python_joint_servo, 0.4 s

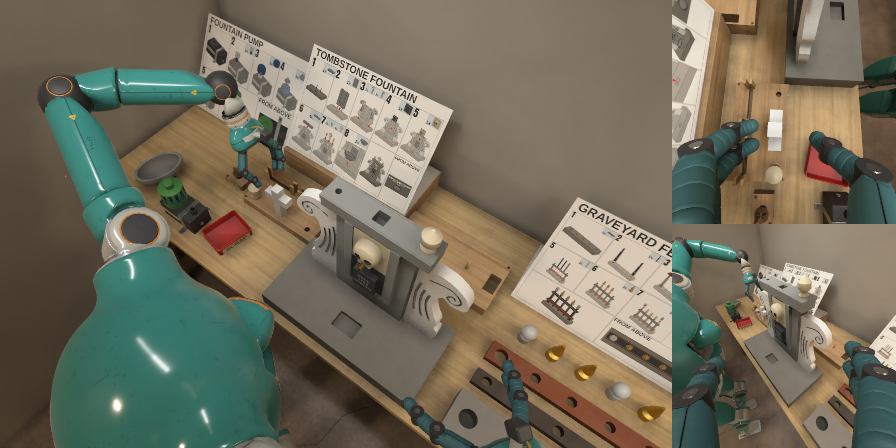R joints 115 129 -82 118 164 -69 30, 331 -296 429, 28 84 -47, 95 -32 0, 126, tips 0 -75 145, 12 74 147, -12 74 147. L joints 81 114 -73 115 -52 64 -150, 377 372 204, 12 -41 -90, -96 -30 1, 55, tips 0 36 146, 12 -35 147, -12 -35 147. Torso joints 459. Base. Camera 107 -317 1063, 31 45 -83, 82 -57 0
right.servo_j([2.006, 2.249, -1.437, 2.053, 2.858, -1.197, 0.529])
right.gripper.move(0.126)
right.move_thumb(0.000, -0.075, 0.145)
right.move_index(0.012, 0.074, 0.147)
right.move_middle(-0.012, 0.074, 0.147)
left.servo_j([1.419, 1.994, -1.277, 2.014, -0.901, 1.115, -2.615])
left.gripper.move(0.055)
left.move_thumb(0.000, 0.036, 0.146)
left.move_index(0.012, -0.035, 0.147)
left.move_middle(-0.012, -0.035, 0.147)
torso.move(0.459)
base.move(0.000, 0.000, 0.000)

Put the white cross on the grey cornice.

right.move_index(0.012, 0.073, 0.146)
left.servo_j([1.330, 1.949, -1.340, 2.010, -0.945, 0.981, -2.668])
left.move_thumb(0.000, 0.037, 0.146)
left.move_index(0.012, -0.036, 0.147)
left.move_middle(-0.012, -0.036, 0.147)
